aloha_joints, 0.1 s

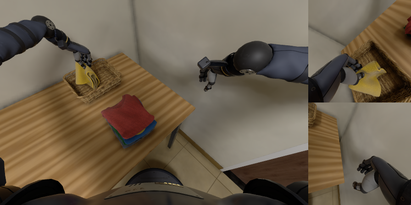R joints 106 62 -104 130 61 -71 71, 480 -209 207, 0 0 -100, 100 6 0, 37, tips 15 21 125, 21 72 125, 4 72 126, -13 73 122, -28 75 109. L joints 96 44 -107 54 116 -62 -44, 665 369 148, -11 19 -98, -67 71 21, 1, tips 18 -42 123, 23 -61 127, 3 -56 126, -13 -49 122, -28 -51 109. Torso joints 681. Base. Head 0 55. Camera 122 0 582, 57 0 -82, 0 -100 0
[1.669, 0.772, -1.862, 0.940, 2.022, -1.075, -0.770, 0.01, 0.018, -0.042, 0.123, 0.023, -0.061, 0.127, 0.003, -0.056, 0.126, -0.013, -0.049, 0.122, -0.028, -0.051, 0.109, 1.849, 1.082, -1.811, 2.271, 1.066, -1.234, 1.244, 0.38, 0.015, 0.021, 0.125, 0.021, 0.072, 0.125, 0.004, 0.072, 0.126, -0.013, 0.073, 0.122, -0.028, 0.075, 0.109, 0.681, 0.000, 0.000, 0.000, -0.002, 0.960]

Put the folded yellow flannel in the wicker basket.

[1.657, 0.763, -1.860, 0.934, 2.019, -1.066, -0.769, 0.00, 0.021, -0.077, 0.102, 0.019, -0.032, 0.114, 0.005, -0.043, 0.119, -0.013, -0.049, 0.122, -0.028, -0.051, 0.109, 1.849, 1.082, -1.811, 2.272, 1.066, -1.234, 1.245, 0.38, 0.015, 0.020, 0.125, 0.021, 0.072, 0.125, 0.004, 0.072, 0.126, -0.013, 0.074, 0.122, -0.027, 0.075, 0.109, 0.681, 0.000, 0.000, 0.000, -0.002, 0.957]
